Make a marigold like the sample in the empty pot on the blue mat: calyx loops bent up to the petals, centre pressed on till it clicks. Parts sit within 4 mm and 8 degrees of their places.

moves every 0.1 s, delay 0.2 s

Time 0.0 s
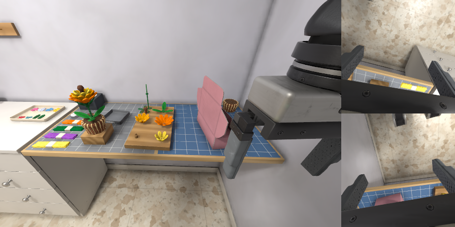C532 R533544276500600500400500497110e596523289 L406548280500600500400500497110e374507216 E498532

hold
R500498500 L500498500
R500491500e500491500 L500491500e500491500
R500483500e500483500 L500483500e500483500
R500477500e500478500 L500477500e500478500
R500475500e499477500 L500475500e501477500
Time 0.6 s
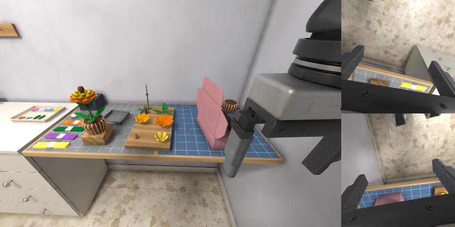C532 R533544276500600500400500497110e596522289 L406547280500600500400500497110e374506216 E498532

R500476500e499477500 L500476500e501477500
R500478500e500479500 L500478500e500479500
R500480500e500480500 L500480500e500480500
R500481500e500480500 L500481500e500481500
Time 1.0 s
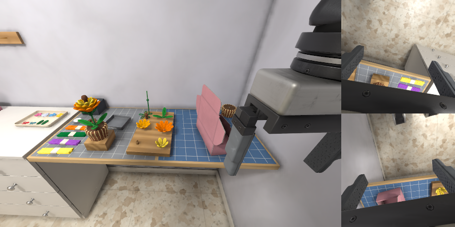C532 R533542276500600500400500497110e595522289 L405546280500600500400500497110e375506216 E498532

R500482500e500481500 L500482500e500481500
R500486500e501483500 L500486500e499483500
R500493500e501490500 L500493500e498490500
hold
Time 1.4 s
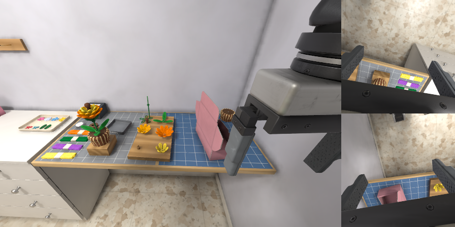C532 R533543276500600500400500497110e595523289 L405546280500600500400500497110e375507216 E498532

hold
hold
L500499500
hold
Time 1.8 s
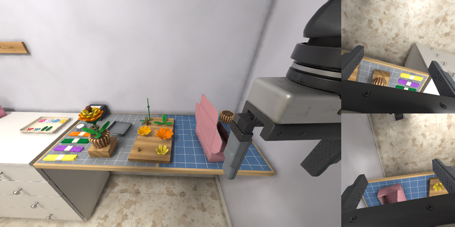C532 R533545276500600500400500497110e596523289 L406548280500600500400500497110e374507216 E498532

B507500508
B521500523
R499500502 B537501539
L499501503 B549502552
L499501501 B555503559
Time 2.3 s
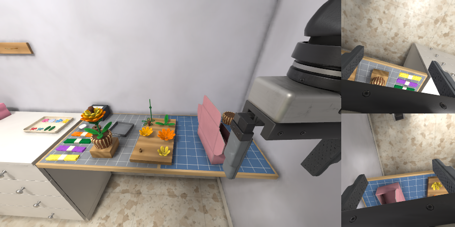C532 R533544276500600501400500497110e596523290 L405547280500600501400500497110e374507217 E498532

B556503561
B552503556
B543502547
B529501532
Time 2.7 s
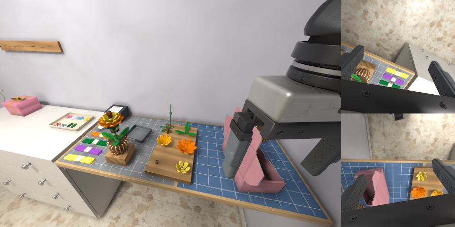C532 R533544276500600500400500497110e596523289 L405548279500600500400500497110e374507216 E498532

B513501515
L501499498 B508501498
B518500483
B534499470
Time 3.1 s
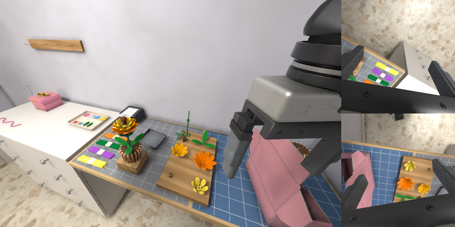C532 R533544276500600500400500497110e596523289 L405548279500600500400500497110e374507215 E498533

L501501506 B548498461
R501501502 B555498456
R501500500 B556498456
B550498460
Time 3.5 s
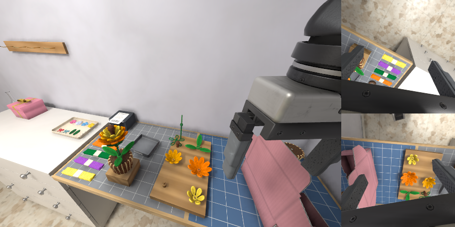C532 R533544276500600500400500497110e597523291 L406548280500600500400500497110e374507222 E498532

B539498468
B524499480
hold
L499499496
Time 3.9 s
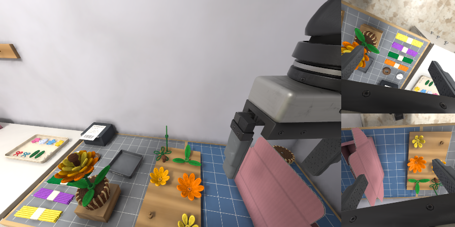C532 R533544276500600500400500497110e596523288 L406548280500600500400500497110e374506216 E498533

hold
L500500500
hold
hold
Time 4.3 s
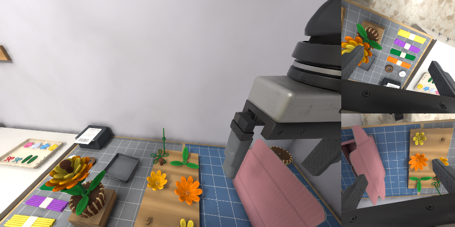C532 R533544276500600500400500497110e596523290 L406547280500600500400500497110e374507217 E498532

hold
E496504
E477522
E450547
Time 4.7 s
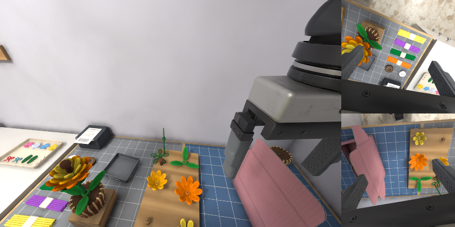C532 R533544276500600500400500497110e596523289 L406548280500600500400500497110e374507216 E498532

E428568
E426571
E445552
hold
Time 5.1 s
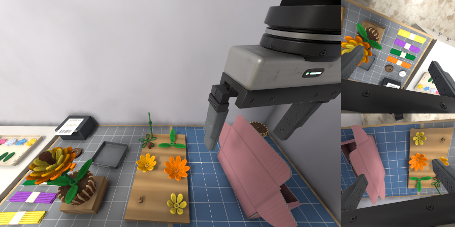C543 R522540284500600500403500476110e580518310 L396543261500600500403500476110e379502192 E486544

hold
hold
hold
hold
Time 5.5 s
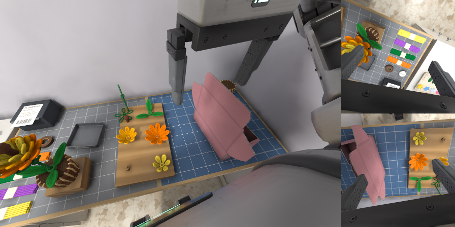C551 R514537288500600500407500462110e568515323 L393540247500600500407500462110e385499177 E478551

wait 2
R499500500
R495501500498502500500
R488503499495505500500e495499501
R482504500493507499500e491497501
R475506501491510499500e490497502
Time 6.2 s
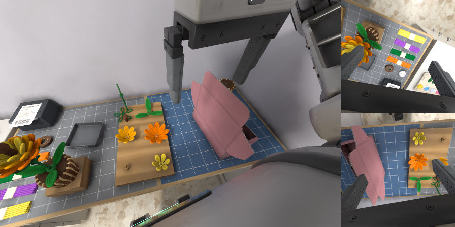C551 R512537288500600499407499463110e566515323 L393540247500600500408500462110e386499176 E478552

R469510502490513498500e488495502
R464514505490516497500e484494502
R461519509490519497500e482496502
R458525514491522496500e481497502
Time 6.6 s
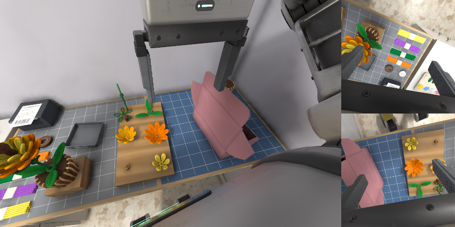C551 R502540289501599486403498477110e562514324 L393540247500600500408500462110e386499176 E478552

R458531519494524496500e480496501
R460537526497526495500e480495500
R464542533500527495500e480493499
R470545539503526495500e480495499
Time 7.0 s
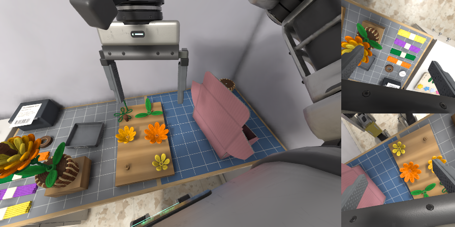C551 R483552296501596473401504513110e551511325 L393540247500600500408500462110e386499176 E478552

R476545545506525496500e481496499
R484543549509524496500e483495498
R491538550511522496500e485494497
R496532548511519497500e486495497
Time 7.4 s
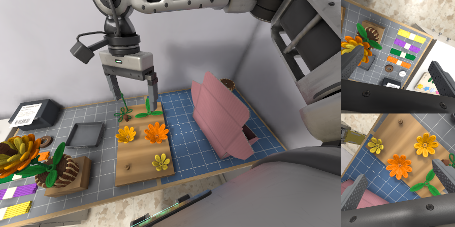C551 R472569310499597476412510546110e544510324 L393540247500600500408500462110e386499176 E478552

R499525544511515498500e489495497
R502519539510512498500e491497498
R503513530508508499500e494497498
R503508519506505500500
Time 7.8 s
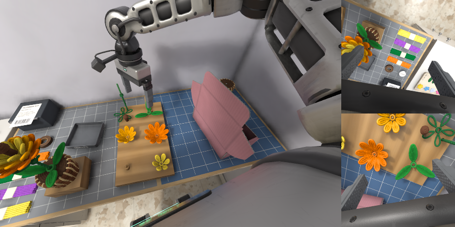C551 R469583331499600491429506570110e538508323 L393540247500600500407500462110e386499176 E478552

R502503509
R500501503501501500500
hold
hold
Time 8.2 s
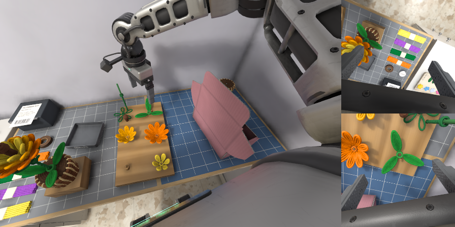C551 R470587340500600500435500576110e536508323 L393540247500600500407500462110e386499176 E478552

hold
hold
R501507499500500499460
R501516499500500499460
R500529499500500500460
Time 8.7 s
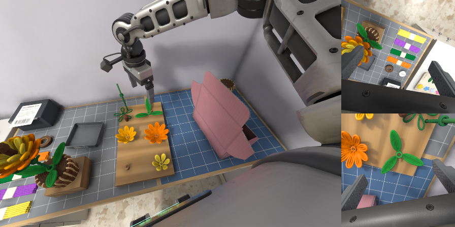C551 R470587340500600500435500576110e536508323 L393540247500600500408500462110e386499176 E478552

R500537500
R501533500
R500523500
R499511500500500500460
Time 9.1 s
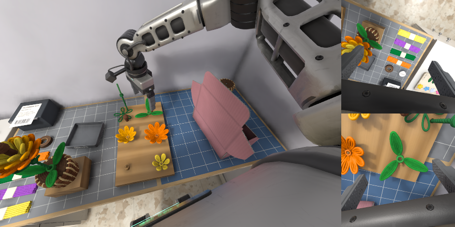C551 R471598340500600500435500576110e534514324 L393540247500600500408500462110e386499176 E478552

R500503500500500500460
hold
hold
hold
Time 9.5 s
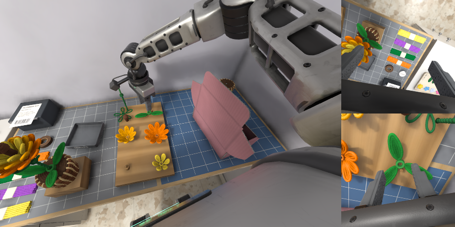C551 R471604340500600500435500576030e533517324 L393540247500600500408500462110e386499176 E478552

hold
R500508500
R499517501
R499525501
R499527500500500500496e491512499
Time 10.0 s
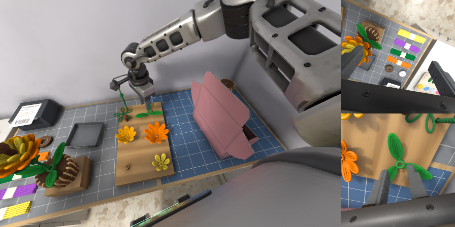C551 R471607340500600500435500576030e532519325 L393540247500600500408500462110e386499176 E478552

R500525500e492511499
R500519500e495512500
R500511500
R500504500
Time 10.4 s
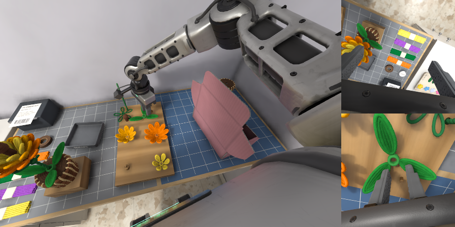C551 R470616340500600500435500576026e530523324 L393540247500600500408500462110e386499176 E478552

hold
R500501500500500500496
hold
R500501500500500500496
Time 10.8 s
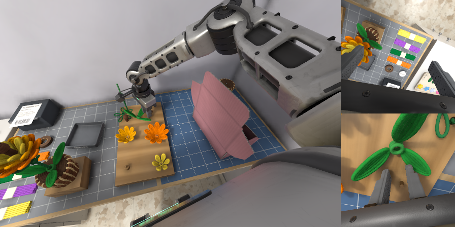C551 R470619340500600500435500576026e529526325 L393540247500600500408500462110e386499177 E478552

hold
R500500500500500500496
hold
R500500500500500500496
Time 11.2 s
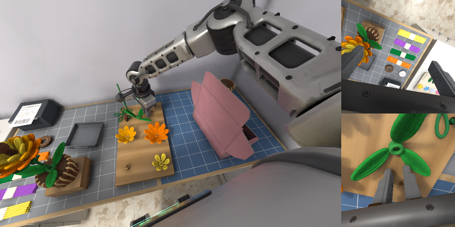C551 R470619340500600500435500576014e529526324 L393540247500600500407500462110e386499176 E478552

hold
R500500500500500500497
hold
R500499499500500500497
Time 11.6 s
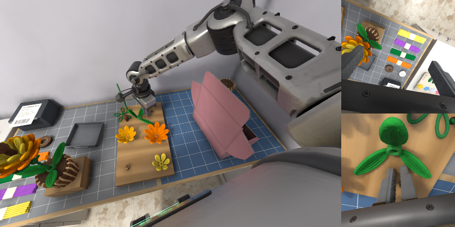C551 R470619340500600500435500576004e529526324 L393540247500600500408500462110e386499176 E478552

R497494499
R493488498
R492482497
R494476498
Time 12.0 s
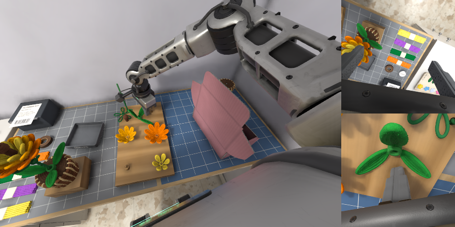C551 R470618340500600500435500576000e529525324 L393540247500600500408500462110e386499176 E478552

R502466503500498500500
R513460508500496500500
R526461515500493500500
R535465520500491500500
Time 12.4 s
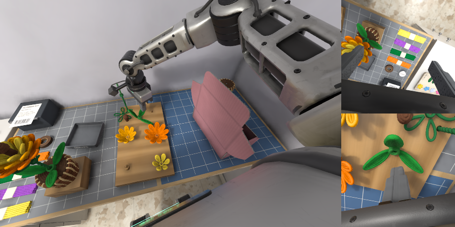C551 R468607340500600500434500576000e530519324 L393540247500600500408500462110e386499176 E478552

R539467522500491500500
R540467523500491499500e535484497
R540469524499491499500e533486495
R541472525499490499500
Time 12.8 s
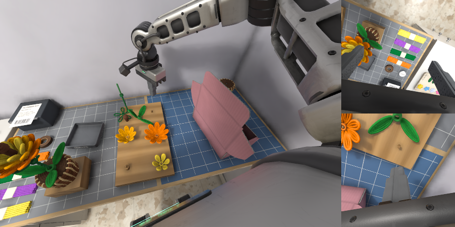C551 R484590348500600501425499566000e549509324 L393540247500600500408500462110e386499176 E478552

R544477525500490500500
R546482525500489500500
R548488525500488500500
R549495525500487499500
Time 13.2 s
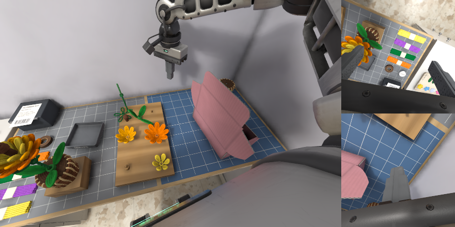C551 R500579358500600500417500556000e560507322 L393540247500600500408500462110e386499176 E478552

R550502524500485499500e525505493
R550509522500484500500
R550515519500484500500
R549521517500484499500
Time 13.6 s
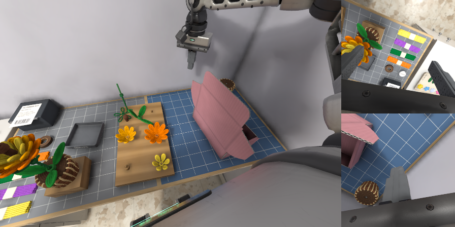C551 R521577368500600500408500539000e572509320 L393540247500600500408500462110e386499176 E478552

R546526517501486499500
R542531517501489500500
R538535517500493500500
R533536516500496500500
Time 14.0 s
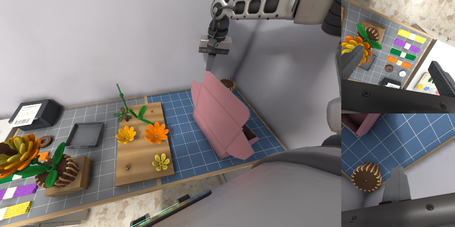C551 R542585376500600500401500517000e581515318 L393540247500600500408500462110e386499176 E478552

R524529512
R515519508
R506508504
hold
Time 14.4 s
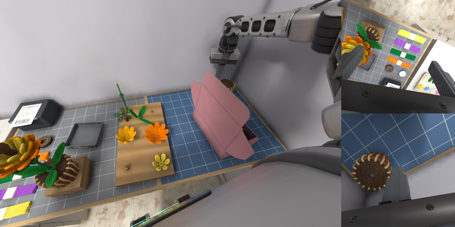C551 R557600383500600500400500510000e581525319 L393540247500600500408500462110e386499176 E478552

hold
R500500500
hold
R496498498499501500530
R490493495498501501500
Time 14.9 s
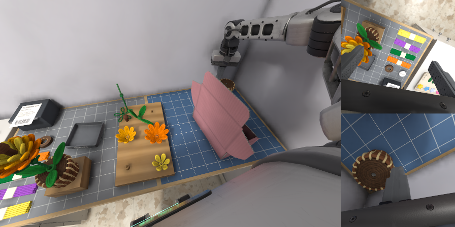C551 R558602384500600500400500510000e581525319 L393540247500600500408500462110e386499176 E478552

R478485491496500503500
R467477486493500505500
R459472482491501506500
R456469481491502507500
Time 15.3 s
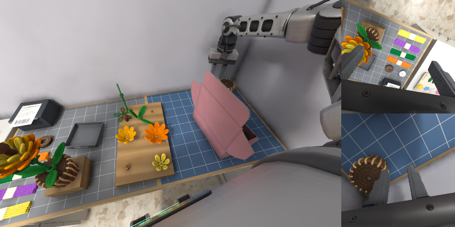C551 R551597381497600496401497510030e581524319 L393540247500600500408500462110e386499176 E478552

R454471480491502507500
R453474479490504507500
R451479477490507507500
R450484475490510506500
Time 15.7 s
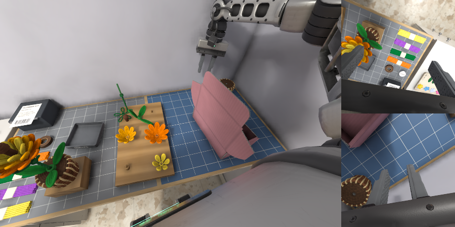C551 R532585372487598483402489514030e577520320 L393540247500600500408500462110e386499176 E478552

R450491474491512505500
R452498474492515504500e489497504
R455505476492517503500
R459509477493518502500
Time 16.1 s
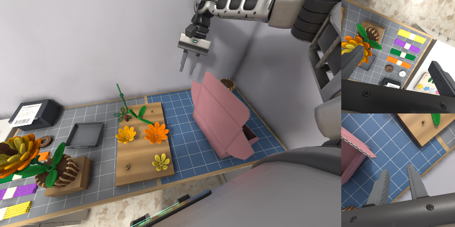C551 R508579360474593472407484535030e570518322 L393540247500600500408500462110e386499176 E478552

R463513479494518501500
R466515480495518500500
R468518481495518499500
R470519482495518499500e488500503
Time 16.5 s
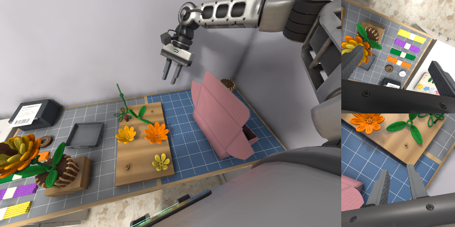C551 R493583352466590472418487556030e568519323 L393540247500600500408500462110e386499176 E478552

R471520482495519499500e488502503
R471519482496519499500e487502503
R471520482495518499500e484502503
R471518483495518500500
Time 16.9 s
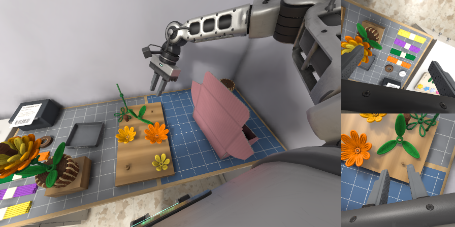C551 R480592344461588475437493577030e563520325 L393540247500600500407500462110e386499176 E478552

R476516486496515500500
R484511490498511499500
R491507494499506499500
hold
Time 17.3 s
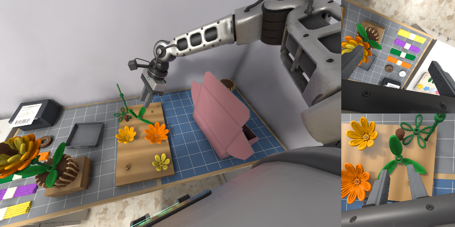C551 R469599337456587480457499590030e556521326 L393540247500600500408500462110e386499176 E478552

hold
hold
hold
R498505499
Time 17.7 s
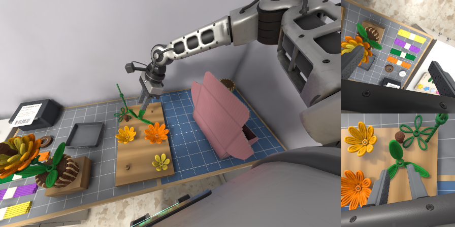C551 R467600336456588481460500592030e553521326 L393540247500600500408500462110e386499176 E478552

R495511498
R492520497
R489526497499500501500
R489526496
R491520496500500500495
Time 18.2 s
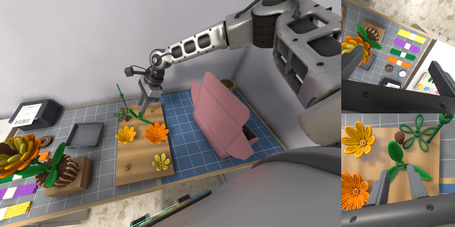C551 R465606335456588480460500592030e549526327 L393540247500600500408500462110e386499176 E478552

R493515496
R494512497500500500497
R497507499
hold
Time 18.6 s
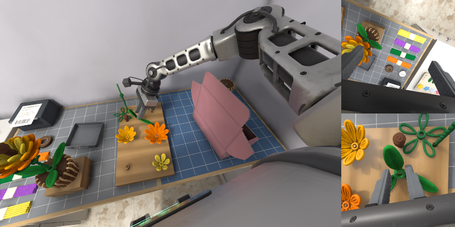C551 R461615334456587480460501591024e545531327 L393540247500600500408500462110e386499176 E478552

hold
R500499500500500500495
hold
R500500500500500500495
